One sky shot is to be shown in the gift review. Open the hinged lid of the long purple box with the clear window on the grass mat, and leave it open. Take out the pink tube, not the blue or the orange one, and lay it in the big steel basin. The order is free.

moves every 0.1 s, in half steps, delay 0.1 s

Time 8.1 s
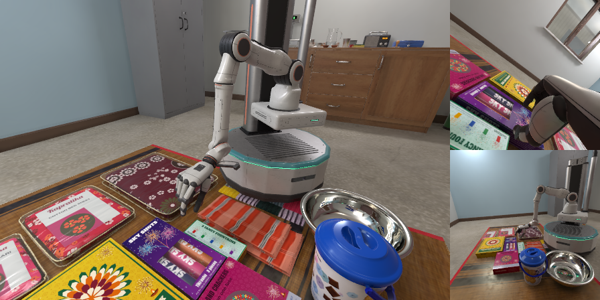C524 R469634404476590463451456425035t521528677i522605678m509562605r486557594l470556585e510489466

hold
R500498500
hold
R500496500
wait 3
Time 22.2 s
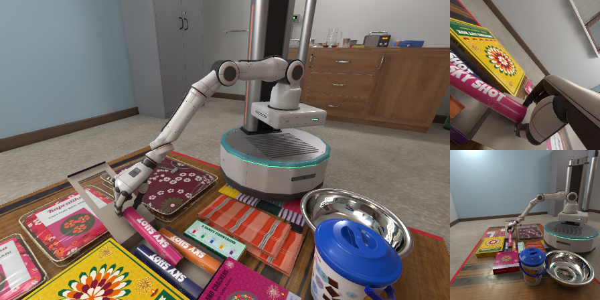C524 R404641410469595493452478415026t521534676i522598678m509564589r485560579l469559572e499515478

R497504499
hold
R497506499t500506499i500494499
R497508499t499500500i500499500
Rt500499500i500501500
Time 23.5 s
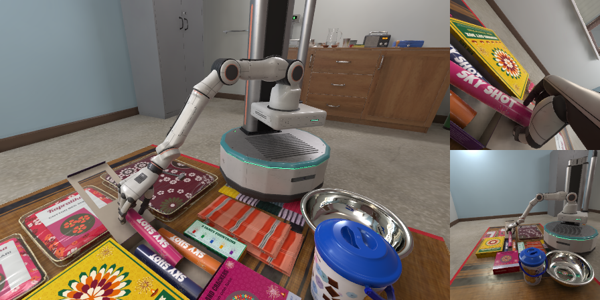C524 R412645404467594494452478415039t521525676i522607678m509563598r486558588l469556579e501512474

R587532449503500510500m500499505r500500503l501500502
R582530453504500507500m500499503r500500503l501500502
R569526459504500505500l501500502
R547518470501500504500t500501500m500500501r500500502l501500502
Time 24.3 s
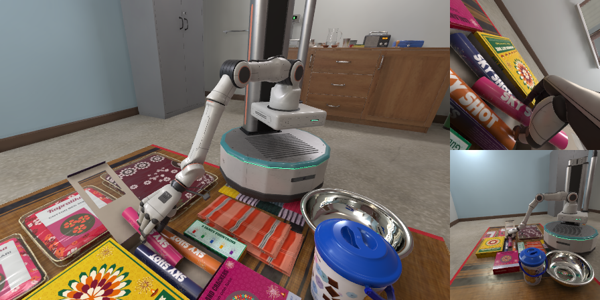C524 R433653391461592496454477414037t522526676i522607678m509562605r486557594l470555584e511513460

hold
R495500497t500501500i500499500
R492504496t500505500i500495500
R495504497
Ri500495500
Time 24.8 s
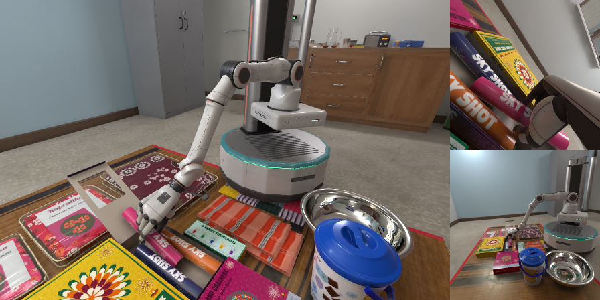C524 R432654391461592496454477414035t522527676i522605678m509562605r486557594l469555585e511514460

Rt499503500i499496500
Rt499503500i499496500
Rt500503500i500495500
Rt500503500i500495500
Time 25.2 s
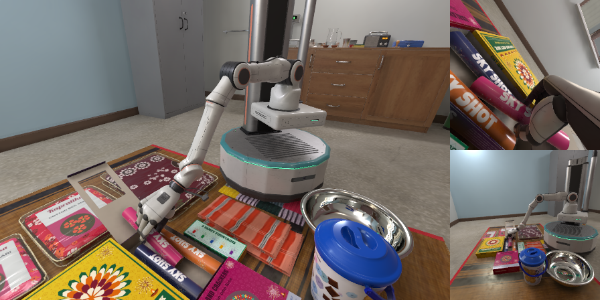C524 R432654391461592496454477414028t521532676i521600678m509562605r486557594l469555585e510514460

Rt500499500i500495500
Rt500503500i500496499r500500499
Rt501511498i502489497m500500496r500500496l501501497
R502500499t501520496i502484496m500499495l501501496
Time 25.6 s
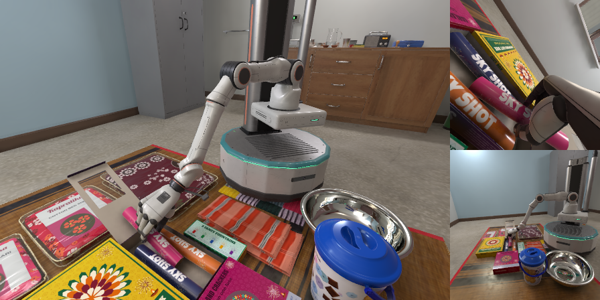C524 R432654391461592496454477414026t521532677i521596678m509562605r486557594l469555585e510514460

R509480501495498497500t501521495i502483495m500500495r500500496
R518454505487496493500t501521495i502482495m500500495r500500496l501501496
R528424508482496489500m500500495r500500496
R538408509479496486500m500500496r500501496l501501497
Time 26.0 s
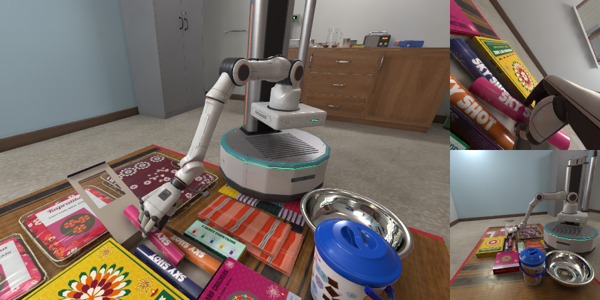C524 R434650391463592492455474415023t521534676i522595678m509562599r486557589l470556580e510509461

R545402509476494484500m500500496r500501496l500501497
R552404506476492484500m500500496r500501496l500501497
R563412501479490486500m500500496r500501496l500501497
R575420497482490489500
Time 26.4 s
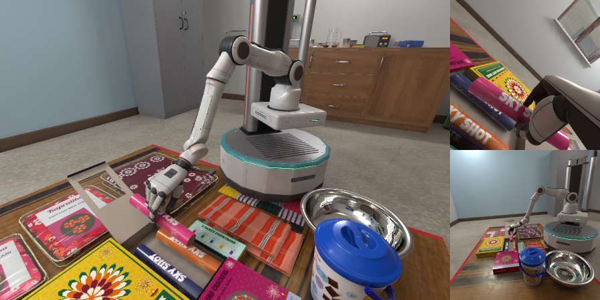C524 R445630392472593474455464418023t521534676i522595678m509562593r486558584l470558575e510490466

R586434492485490492500m500502498r499501497l500501498
R594446487487490493500
R600456483491488497500m500502498r499502498
R601462481492488501500
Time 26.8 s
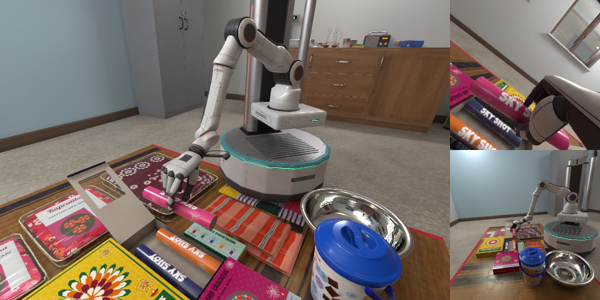C524 R463615390479590462458457420024t521534676i521595678m509563590r486559580l469559573e515476467

R605464479492488501500
R605466479492488501500
R603466480494488500500
R605466479494488502500
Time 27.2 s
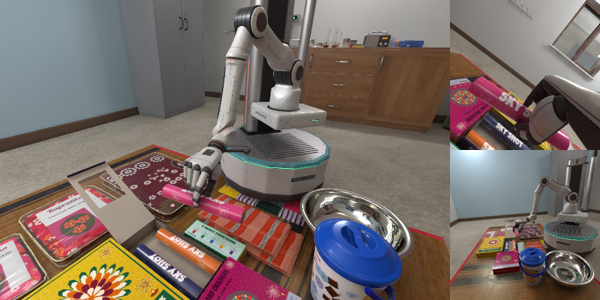C524 R485608385481587455466451420025t521534676i521595678m509564589r485560579l469559572e524469463

R603468480494488502500
R603470482494488500500
R606470485494486500500
R604474490494486502500
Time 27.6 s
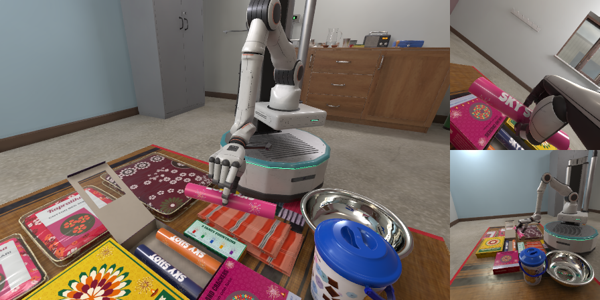C524 R508601380484585450473448419025t521534676i521595678m509564589r485560579l469559572e535463459

R604476492496488501500
R606478496496488499500
R608480497496486499500
R608484502498486501500
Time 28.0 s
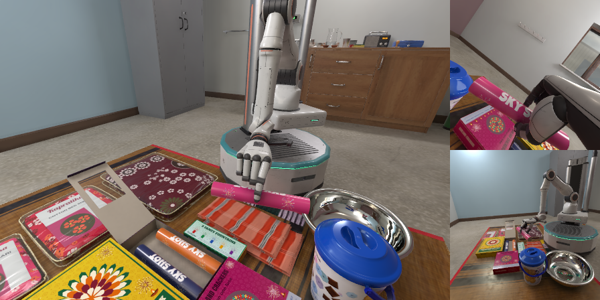C524 R531596378487583446481445419025t521534676i521595678m509564589r485560579l469559572e547459455

R608486503500486500500
R606488508500486500500
R607492512502486499500
R608494516502486499500
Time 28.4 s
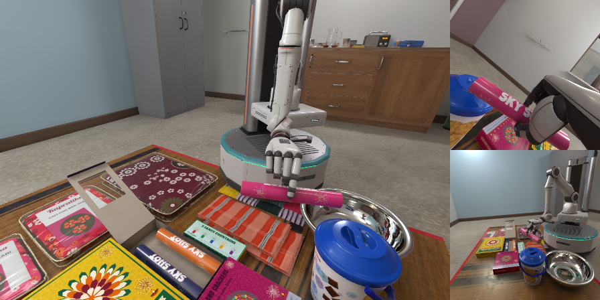C524 R554593379492583445489444418025t521534676i521595678m509564589r485560579l469559572e560456452

R607498519502486499500
R605500521504486499500
R603500522504486499500
R607500525504486499500
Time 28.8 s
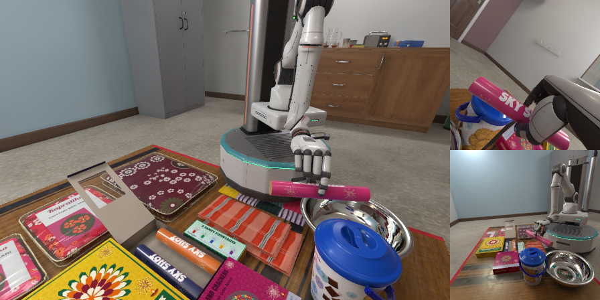C524 R578593382497584446497446416025t521534676i521595678m509564589r485560579l469559572e575454451

R605502526506486498500
R603506528506484498500
R599514536508484499500
R595522541511486501500
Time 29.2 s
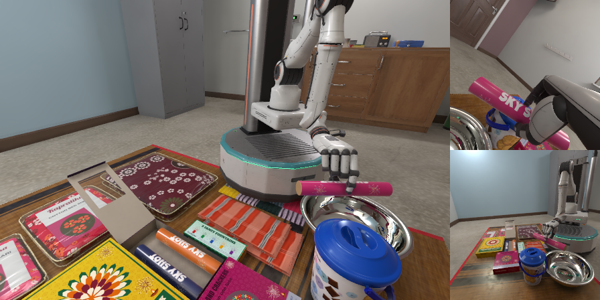C524 R602594388503586449506449414025t521534676i521595678m509564589r485560579l469559572e591453453

R585530551515486501500
R578540559517486501500
R567548565520488502500
R559552565522490503500
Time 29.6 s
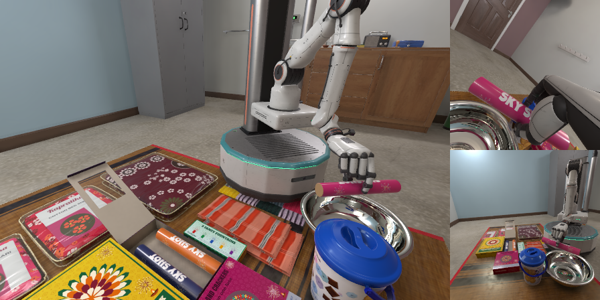C524 R621601398506591458515458411025t521534676i521595678m509564589r485560579l469559572e605454456

R545546557520490502500
R533536546517492501500
R519518526
R507504508504498499500
